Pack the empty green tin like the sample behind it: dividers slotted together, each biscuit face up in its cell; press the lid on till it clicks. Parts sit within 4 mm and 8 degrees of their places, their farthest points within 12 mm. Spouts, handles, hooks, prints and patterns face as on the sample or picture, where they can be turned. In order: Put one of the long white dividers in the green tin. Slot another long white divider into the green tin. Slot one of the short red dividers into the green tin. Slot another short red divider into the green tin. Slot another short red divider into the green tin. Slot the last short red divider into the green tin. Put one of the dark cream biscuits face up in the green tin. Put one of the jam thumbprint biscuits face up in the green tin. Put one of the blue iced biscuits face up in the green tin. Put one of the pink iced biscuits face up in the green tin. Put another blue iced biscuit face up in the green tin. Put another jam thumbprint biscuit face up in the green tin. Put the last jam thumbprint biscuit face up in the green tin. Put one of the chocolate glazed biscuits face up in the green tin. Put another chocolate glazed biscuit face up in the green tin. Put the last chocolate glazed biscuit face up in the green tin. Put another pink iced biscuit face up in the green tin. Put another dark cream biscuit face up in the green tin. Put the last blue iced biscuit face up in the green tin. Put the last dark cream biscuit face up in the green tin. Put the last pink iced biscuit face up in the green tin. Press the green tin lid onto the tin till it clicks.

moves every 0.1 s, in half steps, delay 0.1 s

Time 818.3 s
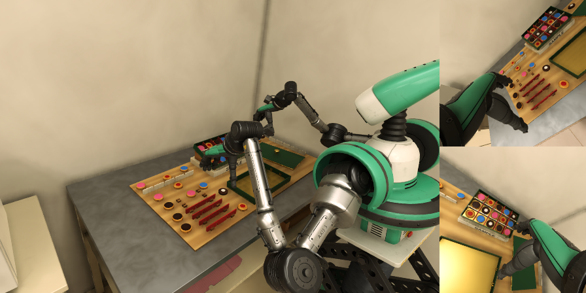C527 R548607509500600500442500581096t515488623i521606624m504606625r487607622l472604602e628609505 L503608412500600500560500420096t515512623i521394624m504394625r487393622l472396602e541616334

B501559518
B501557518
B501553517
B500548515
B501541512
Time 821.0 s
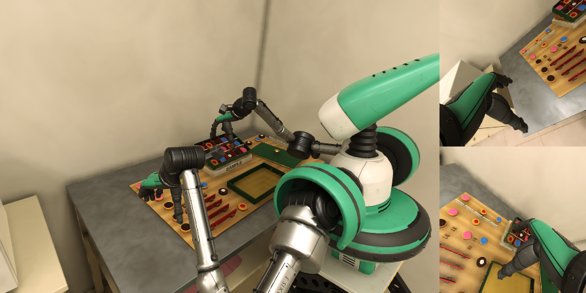C527 R509607477500600500435500576096t515488623i523606624m506606625r490539571l479538566e589609481 L472608377500600500566500425096t515512623i521394624m504394625r487393622l472396602e516616303

Ri500498501r500501495l500501494
R510500510500504500500t500506501i500491501m500494500
R523500526500510500500t500511501i500486501m500488500e523492526
R544502551500518500500t500512501i501488500m500488500e546482548
R562504573500524500500t500513500i501490500m500488500e566472562
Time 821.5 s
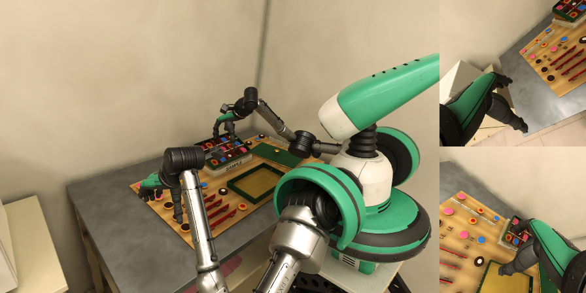C527 R513608482500600500440500580081t515498624i523592626m506596625r490540566l479539560e594608485 L472608377500600500566500425096t515512623i521394624m504394625r487393622l472396602e516616303

R574506585500530500500t500512500i500489500m500488500e581468565
R577508588500532500500t500513500i500489500m500488500e588464561
R577508588500532500500t500513500i500489500m500488500e590460553
R577512588499530498500t500511500i500488500m500488500e591458546
R577514588499532498500t500510500i500487500m500488500e591456537
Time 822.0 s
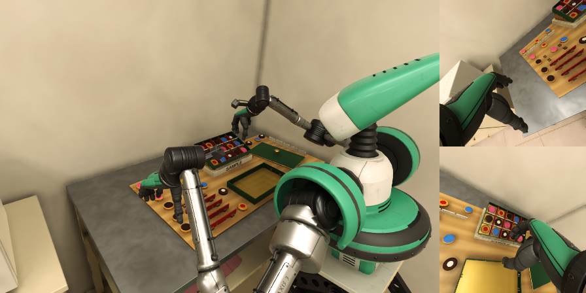C527 R532610504500600500463500593044t515517624i524575626m506577625r490540566l479539560e615599500 L472608377500600500566500425096t515512623i521394624m504394625r487393622l472396602e517616303

R577516588500532500500t500509500i500487500m500488500e590456528
R577516588500532500500t500510500i500494500m500489500e583468519
R577518588500532500500t500509500i500495500m500495500e570488512
R575520587498532501500t500504500m500496500e560504506
R575522587500532500500m500499500e554508503
